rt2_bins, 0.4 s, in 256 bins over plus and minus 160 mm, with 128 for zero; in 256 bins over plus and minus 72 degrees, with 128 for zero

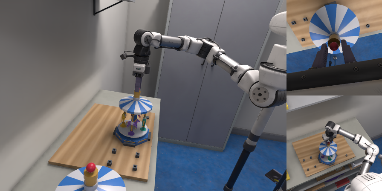R 758 -76 286, -1 1 -100, -2 -100 -1, 33. Base. Camera 681 696 611, 6 -91 -42, -99 -12 12

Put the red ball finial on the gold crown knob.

0 121 111 153 128 123 128 179 128 128 128
